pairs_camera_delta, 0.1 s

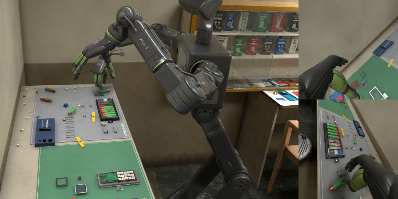R -267 -89 1958, -1 85 52, -47 45 -76, 28, tips 14 25 124, 24 68 126, 6 69 125, -10 40 66, -21 39 59. L -180 -82 1149, -7 90 43, 100 4 9, 96, tips 15 12 123, 21 -106 124, 4 -106 125, -13 -107 122, -28 -104 102. Base. Camera 840, 7 -90 -43

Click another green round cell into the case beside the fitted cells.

R: position x=-17 y=-29 z=+60 rotation rx=-4.1 ry=+12.4 rz=+8.9 grip=+1 thumb thumb_x=+0 thumb_y=+0 thumb_z=+0 index index_x=+0 index_y=+0 index_z=+0 middle middle_x=+0 middle_y=+0 middle_z=+0 ring ring_x=+0 ring_y=-1 ring_z=+0 little little_x=+0 little_y=+0 little_z=+0 | L: position x=+0 y=+0 z=+0 rotation rx=+0.1 ry=+0.0 rz=+0.0
